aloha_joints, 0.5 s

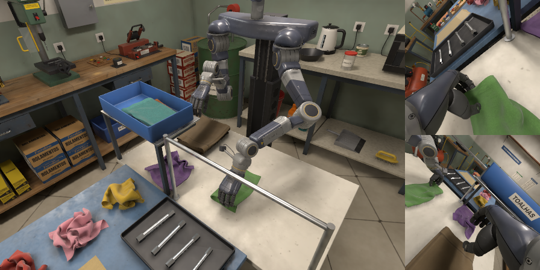R joints -73 12 44 129 -13 -88 1, 406 -33 224, 20 7 -98, 93 32 21, 49, tips 15 15 124, 21 79 126, 4 79 126, -13 80 121, -27 82 109. L joints 50 58 -87 62 46 -46 25, 611 316 36, -6 -1 -100, -100 -6 6, 35, tips 15 -22 124, 21 -71 125, 4 -72 125, -12 -72 121, -27 -74 110. Torso joints 627. Base. Camera 1129 740 845, -55 -59 -58, -71 70 -5
[0.873, 1.005, -1.524, 1.088, 0.799, -0.810, 0.443, 0.36, 0.015, -0.022, 0.124, 0.021, -0.071, 0.125, 0.004, -0.072, 0.125, -0.012, -0.072, 0.121, -0.027, -0.074, 0.110, -1.266, 0.212, 0.775, 2.248, -0.226, -1.528, 0.011, 0.51, 0.015, 0.015, 0.124, 0.021, 0.079, 0.126, 0.004, 0.079, 0.126, -0.013, 0.080, 0.121, -0.027, 0.082, 0.109, 0.627, 0.000, 0.000, 0.000]

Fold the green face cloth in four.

[0.920, 1.038, -1.502, 1.192, 0.792, -0.870, 0.453, 0.48, 0.015, -0.016, 0.124, 0.021, -0.077, 0.125, 0.004, -0.078, 0.125, -0.012, -0.078, 0.121, -0.027, -0.080, 0.110, -1.266, 0.212, 0.774, 2.248, -0.227, -1.528, 0.011, 0.52, 0.015, 0.014, 0.124, 0.021, 0.079, 0.126, 0.004, 0.079, 0.126, -0.013, 0.080, 0.121, -0.027, 0.082, 0.109, 0.627, 0.000, 0.000, 0.000]
